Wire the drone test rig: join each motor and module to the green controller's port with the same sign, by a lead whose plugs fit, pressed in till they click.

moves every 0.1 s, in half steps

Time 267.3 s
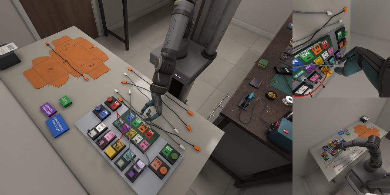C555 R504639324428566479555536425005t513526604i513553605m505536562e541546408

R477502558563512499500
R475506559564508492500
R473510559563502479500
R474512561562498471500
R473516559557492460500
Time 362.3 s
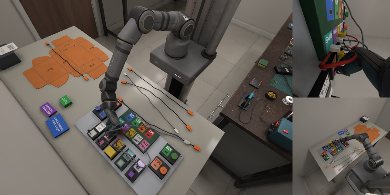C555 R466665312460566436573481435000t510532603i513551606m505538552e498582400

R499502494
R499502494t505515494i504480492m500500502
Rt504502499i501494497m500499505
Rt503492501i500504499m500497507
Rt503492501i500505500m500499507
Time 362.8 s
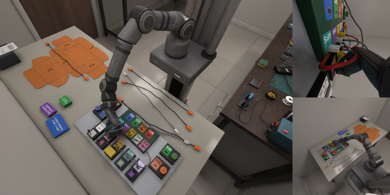C555 R466665311460566437573481434003t511529604i513551605m505537557e499582400

Rt502492501i499506500
Rt501496501m500501503
R498492501t500499500
R498486501
R498478501506494499500i500501501
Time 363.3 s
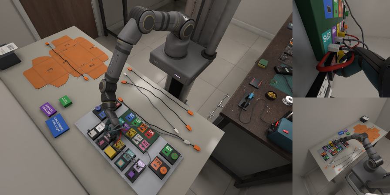C555 R466665311460566437573481434012t513523605i512557605m506537562e499581400

R498474501513486499500t500508498i501495499
R497474499517480499500t501517495i502485496m500500497
R498482501517478499500t500499500i500499500m499500500
R498490501513484499500m500500501
hold
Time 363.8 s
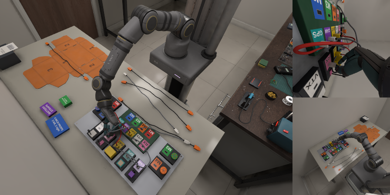C555 R466661311468572439580487442005t513528603i513553605m505537562e502580397

hold
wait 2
R500498500
R501498497t500502500i500498500
Rt500504500i500495500
hold
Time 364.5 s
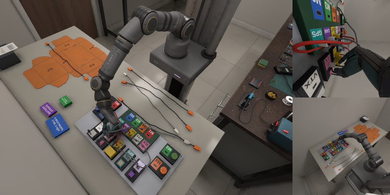C555 R466660311469573439581487443008t513525604i513554605m506537563e502581397

Rt500503500i501495500
Rt500503500i501495500
Rt500503500i501495500
Rt499503500i500495500
Rt499503501i500495500
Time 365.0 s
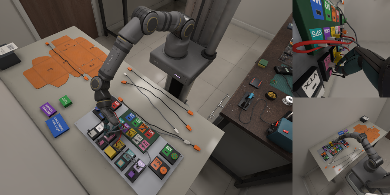C555 R466660311469573439581487443000t513530604i514546606m506537563e502581397

Rt500503500i501495499
Rt500504500i501494498
Rt500506500i501494498
hold
Rt501505498
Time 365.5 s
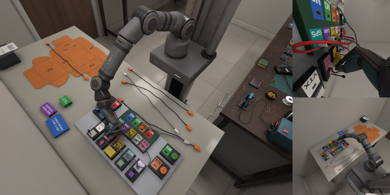C555 R466660311469573439581487443000t512532605i514544606m506537563e502580397

Rt502514494i503485494m500500498
Rt503522490i504478490m500500497
Rt503525489i505477488
R498502501m500500497
R498506501499500498500i504480489
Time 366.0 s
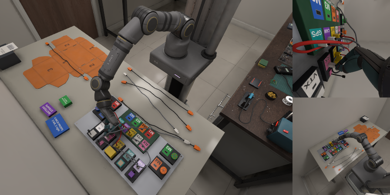C555 R466660311469573439581487443000t512533605i514540605m506537559e502581397

R499510503m500500497
R497516503499498498500
R495520504498496496500m500500497
R495524504498496496500
R493528503498496496500m500500498
